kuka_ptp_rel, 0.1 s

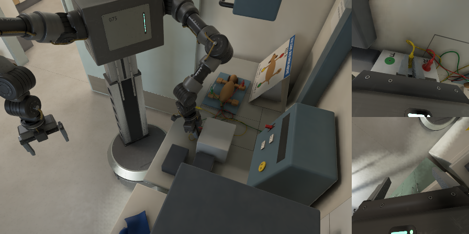R joints -37 125 18 117 -56 15 138, 419 -475 1129, 0 0 -100, 0 100 0, 110. L joints 84 5 -128 90 -63 -23 -145, 516 140 885, 26 20 -94, -60 80 0, 11. Torso joints 879. Base. Camera 1100 -346 1873, -56 35 -75, 52 86 1

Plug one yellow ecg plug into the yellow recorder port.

L: PTP_REL {A1 0.27, A2 1.28, A3 0.74, A4 -0.25, A5 1.27, A6 2.33, A7 -2.14}
L: GRIP(0.2)
